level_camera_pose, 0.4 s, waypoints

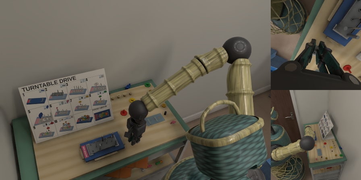R 73 978 614, 0 100 0, -63 0 78, 12. Camera 1059, 6 71 70, 100 -8 0
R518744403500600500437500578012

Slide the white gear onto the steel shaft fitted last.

R499735401500600500466500594009
